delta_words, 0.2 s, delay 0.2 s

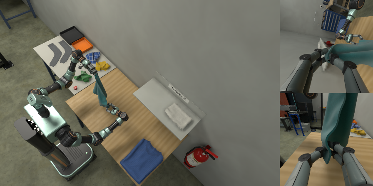R -152 1737 846, -74 32 59, 60 -10 80, 0, tips 0 -5 147, 12 6 147, -12 6 147. L -249 1387 985, 71 29 -64, -32 95 8, 0, tips 0 8 146, 12 -3 147, -12 -1 147. Base. Camera 1944, 9 86 50, 99 -10 0

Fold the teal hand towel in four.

R right 21 up 14 near 20 tipnear 2 cw 5 tipright 9t500536474i500472483m500472483 L left 21 down 23 away 20 tipnear 2 ccw 8 tipleft 5t500466476i500526484m500526483 B500500500
